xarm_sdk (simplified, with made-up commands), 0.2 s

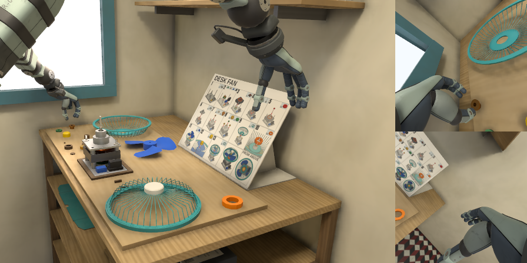R 620 -260 312, 0 0 -100, 100 0 0, 81, tips 13 -10 103, 18 89 104, 3 90 105, -11 90 102. L 448 711 65, 2 1 -100, -87 -49 -3, 33, tips 13 -17 104, 20 -62 105, 5 -63 105, -9 -34 55. Base. Camera 122 -782 469, 50 81 -30, 86 -52 4
right.set_servo_cartesian([620.4, -259.9, 312.1, -179.9, 0.0, 90.0])
right.set_gripper_position(850)
right.move_thumb(12.5, -10.4, 103.3)
right.move_index(17.8, 89.0, 104.3)
right.move_middle(3.3, 89.6, 105.3)
right.move_ring(-10.5, 89.9, 102.2)
left.set_servo_cartesian([447.9, 711.2, 64.9, -178.5, -0.1, -60.9])
left.set_gripper_position(349)
left.move_thumb(12.8, -16.6, 104.2)
left.move_index(19.7, -62.0, 105.0)
left.move_middle(5.0, -62.6, 105.0)
left.move_ring(-8.5, -33.9, 55.3)
base.move(0.0, 0.0, 0.0)

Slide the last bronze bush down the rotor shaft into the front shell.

right.set_servo_cartesian([620.5, -260.5, 311.9, -179.9, 0.0, 90.0])
left.set_servo_cartesian([447.9, 714.6, 57.8, -178.4, -0.1, -60.3])
left.set_gripper_position(351)
left.move_thumb(12.9, -16.2, 104.1)
left.move_index(19.8, -62.5, 105.4)
left.move_middle(5.0, -62.4, 105.1)
left.move_ring(-8.5, -33.9, 55.5)
base.move(-0.1, -0.1, 0.0)
